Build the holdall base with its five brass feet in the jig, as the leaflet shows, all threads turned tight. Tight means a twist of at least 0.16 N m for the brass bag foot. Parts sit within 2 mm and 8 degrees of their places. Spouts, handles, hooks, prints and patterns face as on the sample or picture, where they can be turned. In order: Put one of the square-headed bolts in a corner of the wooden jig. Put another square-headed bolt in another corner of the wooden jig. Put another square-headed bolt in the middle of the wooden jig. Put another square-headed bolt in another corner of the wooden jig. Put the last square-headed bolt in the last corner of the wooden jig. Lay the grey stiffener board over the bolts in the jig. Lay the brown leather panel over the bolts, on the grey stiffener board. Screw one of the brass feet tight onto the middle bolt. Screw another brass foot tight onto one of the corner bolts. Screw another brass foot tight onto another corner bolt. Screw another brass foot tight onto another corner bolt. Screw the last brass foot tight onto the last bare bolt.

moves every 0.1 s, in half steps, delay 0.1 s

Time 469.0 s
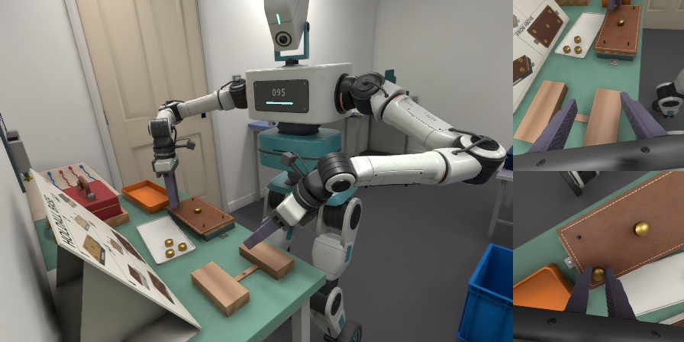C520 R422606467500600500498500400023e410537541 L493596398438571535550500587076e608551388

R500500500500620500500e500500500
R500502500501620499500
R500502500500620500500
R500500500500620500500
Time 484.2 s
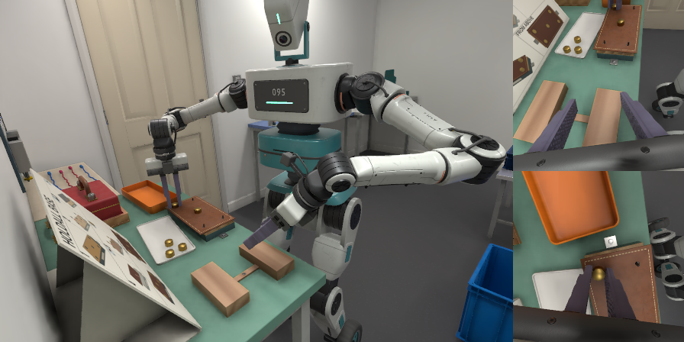C520 R422606467500600499594500534023e412545541 L493596398438571535550500587076e608551388

R500500500500492500508
R500500500500478500500
R500500500500444500500
R500500500500410500500
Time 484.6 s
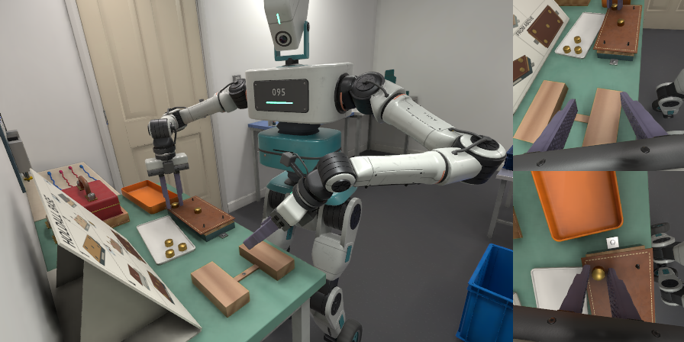C520 R422606467500600499589500545031e412545541 L493596398438571535550500587076e608551388

R500500500500394500500
R500500500500390500500
R500500500500390500500e496488502
R500500500499392501500
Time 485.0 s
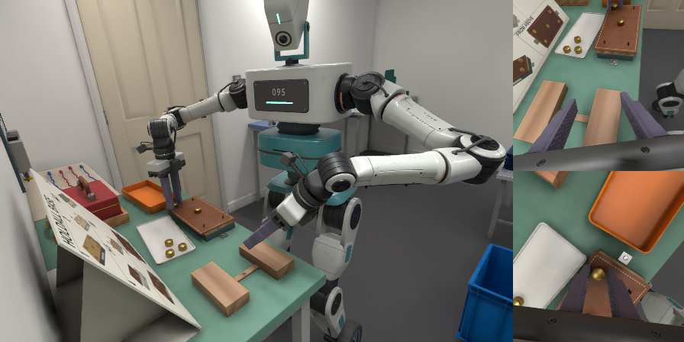C520 R422606467501600500531500595031e412543541 L493596398438571535550500587076e608551388

R500498500499392501500
R500498500500390500500
R500500500500390500500
R500500500500390500500
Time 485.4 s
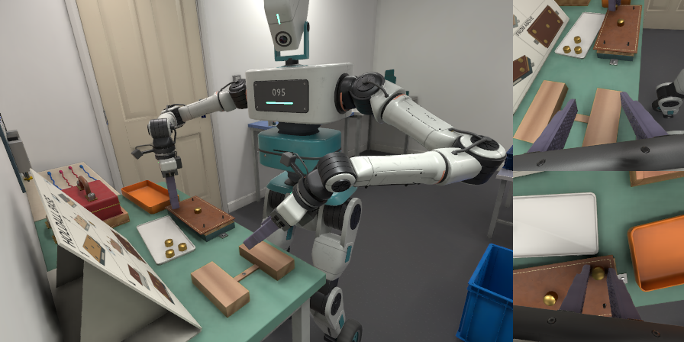C520 R422606467500600500451500587031e411541541 L493596398438571535550500587076e608551388

R500500500499390501500
R500500500499390501500
R500500500500392500500e497488500
R500498500500392500500
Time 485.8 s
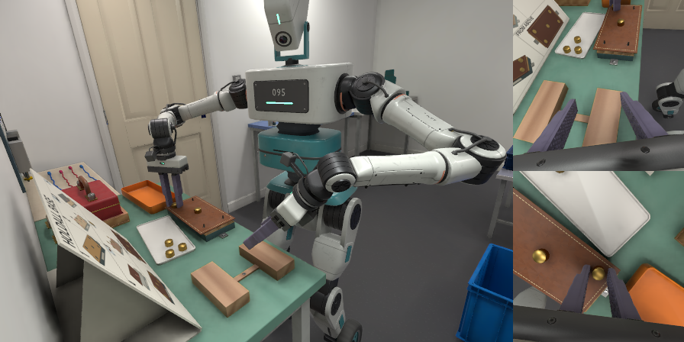C520 R422606467500600499403500524031e411540541 L493596398438571535550500587076e608551388

R499498499500390500500
R500500500500398500485
R500500500500440500500
R500500500500484500500
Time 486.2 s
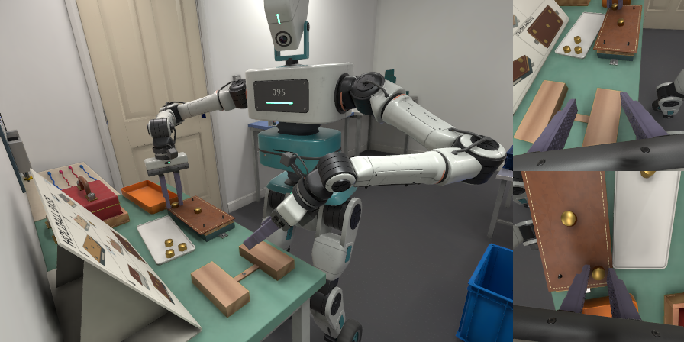C520 R422606467500600500413500451031e410538541 L493596398438571535550500587076e608551388

R500500500500508500500
R500500500500520500500
R500500500500552500500
R500500500500584500500
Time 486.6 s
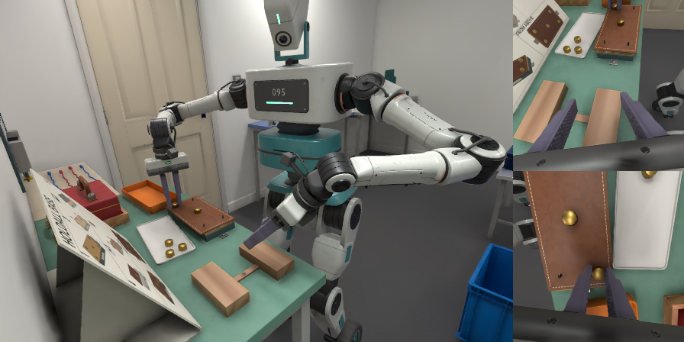C520 R422606467500600500409500459023e410538541 L493596398438571535550500587076e608551388

R500500500500600500490
R500502500500604500500
R500502500500604500500e500500500
R500502500500604500500
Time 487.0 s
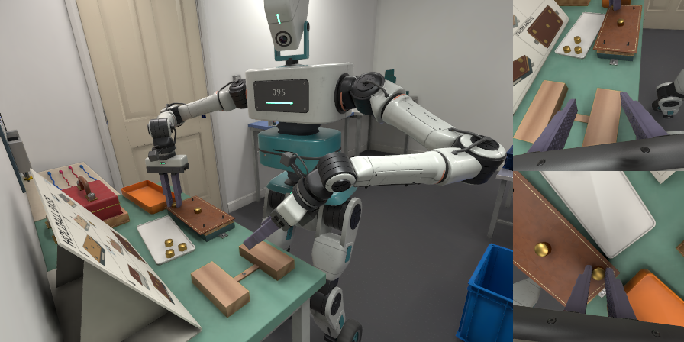C520 R422606467500600499405500531023e411540541 L493596398438571535550500587076e608551388

R500500500500604500500
R500500500501598499500
R500500500500560500500
R500500500500524500500
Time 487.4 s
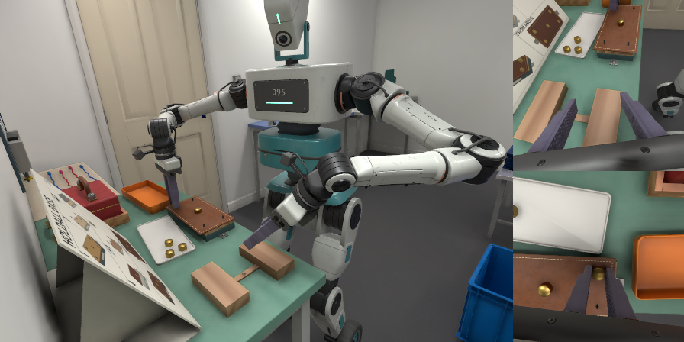C520 R422606467500600500448500585023e411541541 L493596398438571535550500587076e608551388

hold
hold
R500500500500542500500
R500500500500582500500
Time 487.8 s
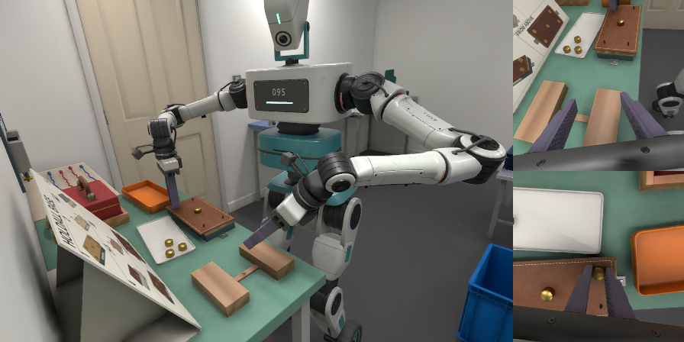C520 R422606467500600500455500589023e411541541 L493596398438571535550500587076e608551388

R500500500500598500500
R500500500500600500500
R500502500500600500500
R500502500500600500500e500502500
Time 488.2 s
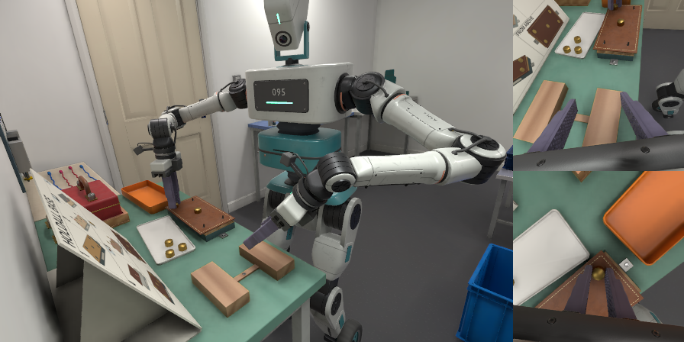C520 R422606467500600500525500597023e411543541 L493596398438571535550500587076e608551388

R500500500500600500500
R500500500499594499500
R500500500499560499500
hold
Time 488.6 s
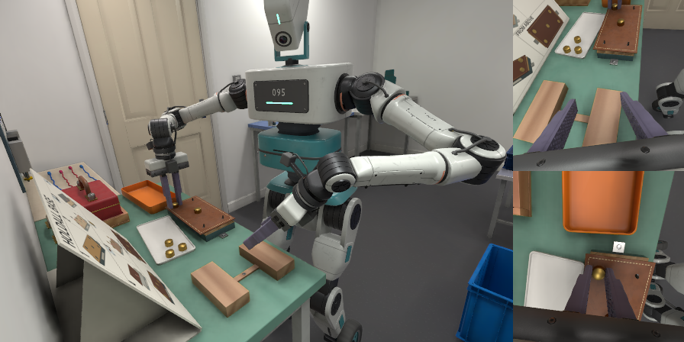C520 R422606467500600499580501560023e412543541 L493596398438571535550500587076e608551388

hold
hold
R500500500500502500511
hold
hold
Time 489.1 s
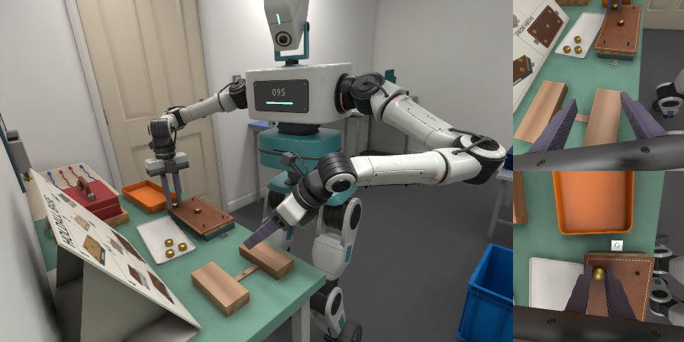C520 R422606467500600499583500556023e412544542 L493596398438571535550500587076e608551388

hold
R500496500500486500500
R500486500500460500500
R501476493501434501500
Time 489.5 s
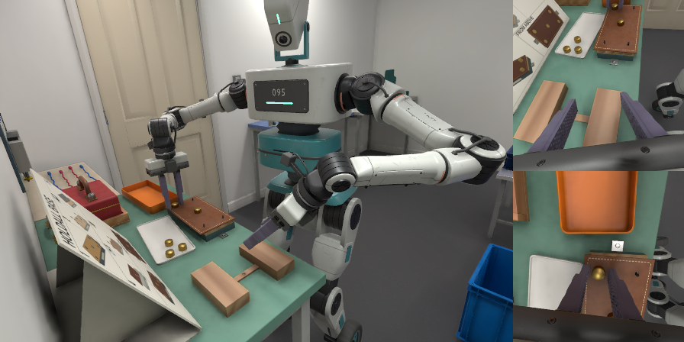C520 R422605467500600499578500563034e412544542 L493596398438571535550500587076e608551388

R505472477501412501500
R508478456500400500500
R511490436500396500500
R513498425500394500500
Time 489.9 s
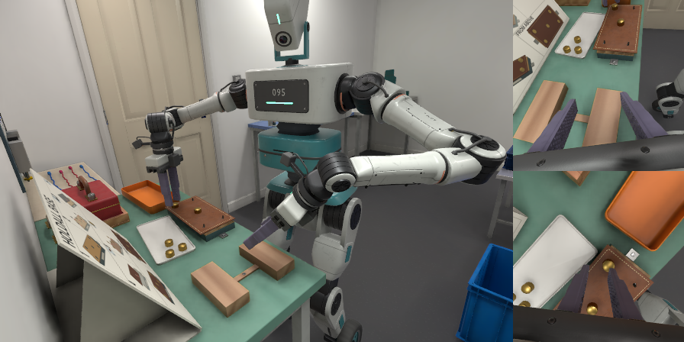C520 R423600460500600500522500597034e411542535 L493596398439571535550500587076e608551388

R513500422500394500500
R514500423499394501500
R514500423499396501500
R513500422499396501500
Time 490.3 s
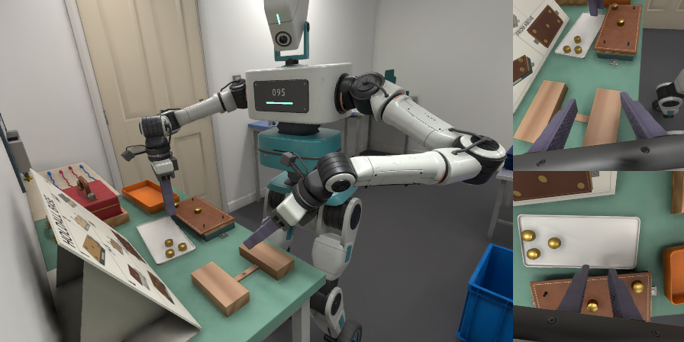C520 R426600443500600500446500584034e411543518 L493596398439571535550500587076e608551388

R513502422497394500500
R513502427497394500500
R512500437499394501500
R510500452499404501500
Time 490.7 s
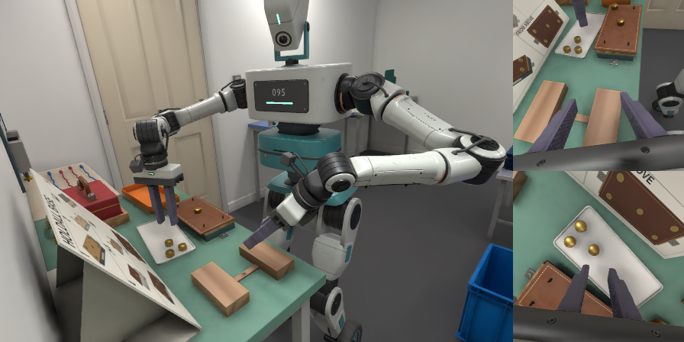C520 R429600427500600500402500521034e415541502 L493596398439571535550500587076e608551388

R505500466497422500500
R502500480499448499500
R503500491500476500500
hold
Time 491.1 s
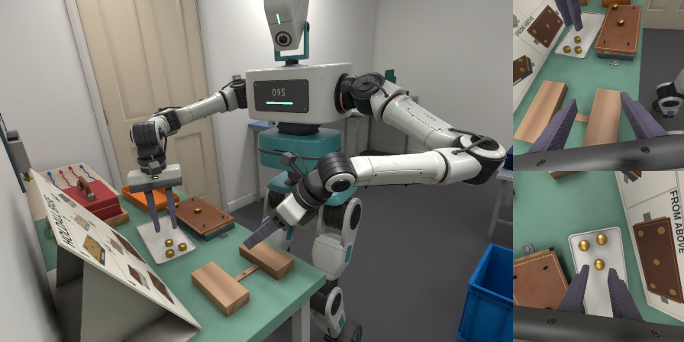C520 R430600420501600500404500471034e418539495 L493596398438571535550500587076e608551388

hold
R499500501
hold
R500502500
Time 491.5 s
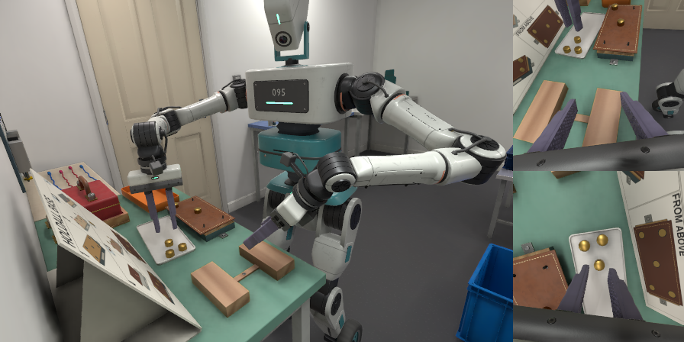C520 R430600420500600500404500471034e418538494 L493596398438571535550500587076e608551388

R500512500
R497524500
R497538500
R499546499
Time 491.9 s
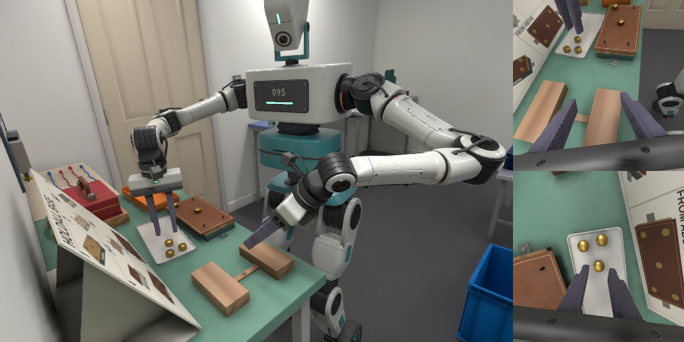C520 R429604420500600500404500471034e418540494 L493596398438571535550500587076e608551388

R499540499
R499528499
R500516500
hold
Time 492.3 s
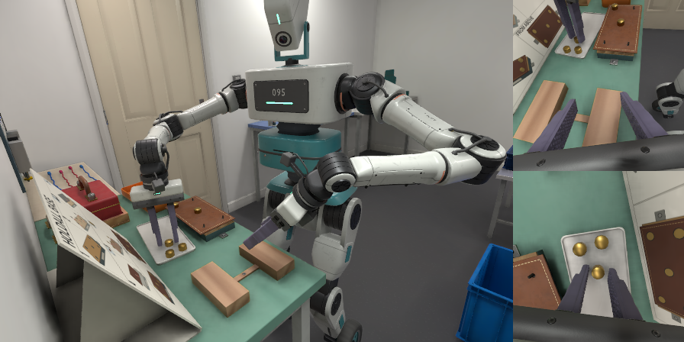C520 R429612420500600500404500471034e419543495 L493596398438571535550500587076e608551388

hold
hold
R500498500499500501482
hold
hold
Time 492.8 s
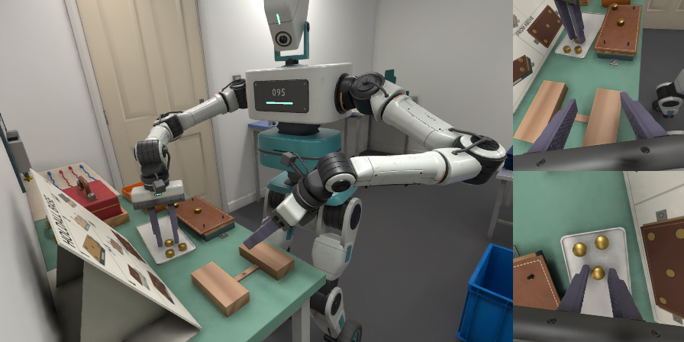C520 R429612420500600499404499471030e419543495 L493596398438571535550500587076e608551388

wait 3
R500496500500500500490
R500486500
R500468500500486500500
R500452500500462500500
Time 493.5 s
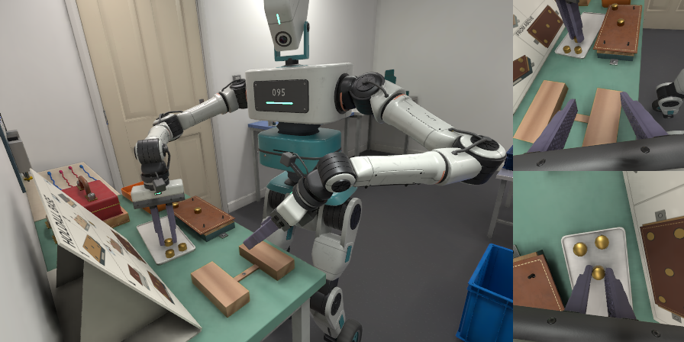C520 R429611420499600499404499471023e419543495 L493596398438571535550500587076e608551388

R502440510501438499500
R504434525501418501500
R504444545501406501500
R506466563503402500500
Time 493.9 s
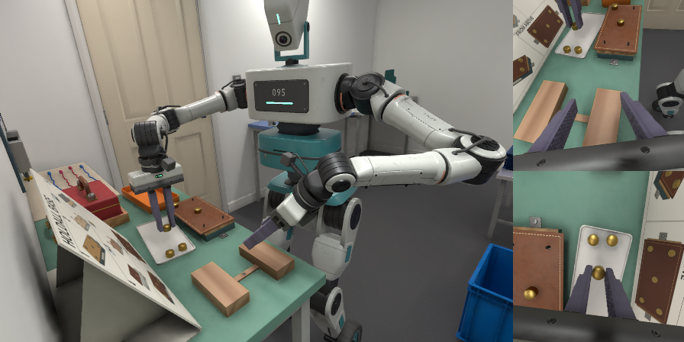C520 R430598422499600499426499433023e416536497 L493596398438571535550500587076e608551388

R505484576503402500500
R507494580501402499500
R508498582501402499500
R508500582503402500500
